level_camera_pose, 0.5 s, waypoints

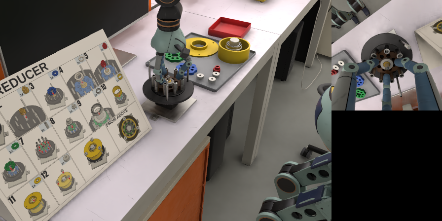R 7 549 871, 0 100 1, -100 0 4, 41, tips 0 -29 146, 25 15 147, -24 14 147. Base. Camera 657, 0 61 79, 100 0 0
R502637468500600501400500504041t500500500i500500500m500500500 B500500500

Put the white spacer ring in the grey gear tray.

R502641468500600500400500504041i501500501 B501500500
